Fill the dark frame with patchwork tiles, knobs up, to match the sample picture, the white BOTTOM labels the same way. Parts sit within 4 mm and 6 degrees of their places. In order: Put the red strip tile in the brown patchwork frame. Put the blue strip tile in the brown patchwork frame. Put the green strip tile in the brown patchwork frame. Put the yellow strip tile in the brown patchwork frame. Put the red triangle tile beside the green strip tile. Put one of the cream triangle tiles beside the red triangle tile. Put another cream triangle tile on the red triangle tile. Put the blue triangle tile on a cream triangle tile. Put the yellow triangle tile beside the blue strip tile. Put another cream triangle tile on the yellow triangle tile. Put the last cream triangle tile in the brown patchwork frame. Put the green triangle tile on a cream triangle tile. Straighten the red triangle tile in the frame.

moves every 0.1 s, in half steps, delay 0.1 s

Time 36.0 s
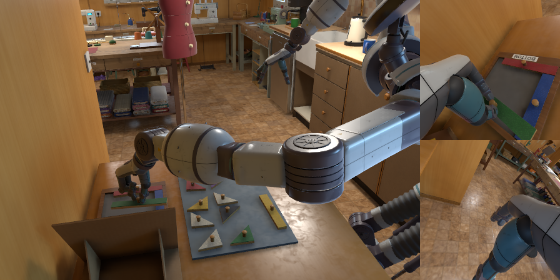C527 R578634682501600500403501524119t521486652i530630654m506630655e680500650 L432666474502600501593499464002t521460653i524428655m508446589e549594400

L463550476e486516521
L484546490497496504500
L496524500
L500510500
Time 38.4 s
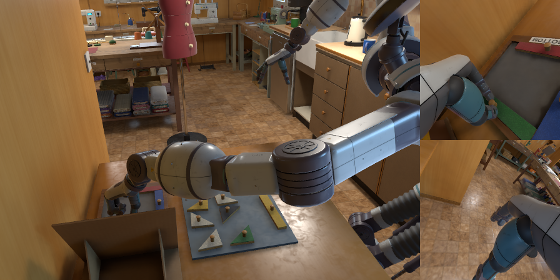C527 R578634682501600500403501524119t521486652i530630654m506630655e680500650 L427679470501600500595499470002t521460653i524428655m508446589e547599403

hold
hold
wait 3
L498500501
L497500499
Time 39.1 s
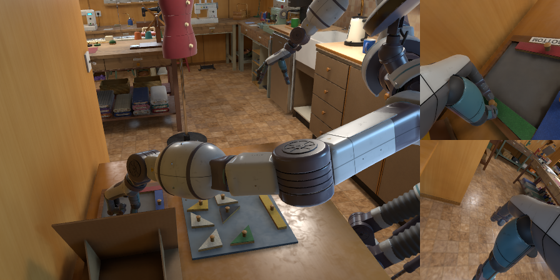C527 R578634682501600500403501524119t521486652i530630654m506630655e680500650 L427679470501600500595499470002t521460653i524428655m508446589e547599403

hold
hold
hold
L502500499
L501500497
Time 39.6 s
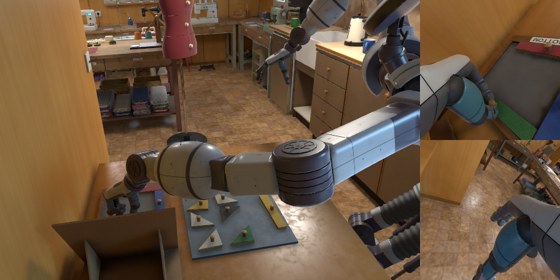C527 R578634682501600500403501524119t521486652i530630654m506630655e680500650 L427679470501600500595499470002t521460653i524428655m508446589e547599404

hold
hold
hold
Lt501499500i500501500
Lt499500500i500501500
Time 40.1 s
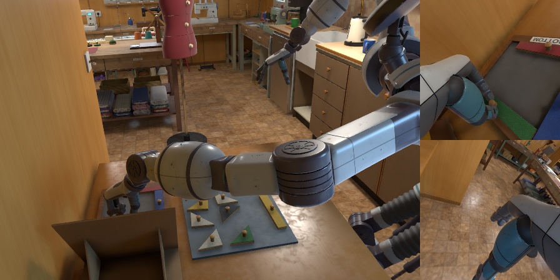C527 R578634682501600500403501524119t521486652i530630654m506630655e680500650 L427679469501600500595499470002t521460653i524428655m508446589e547599403

L500498500t500501500i500499500
L500496500
Lt500501500i500499500
L500494500t500502500i500498500
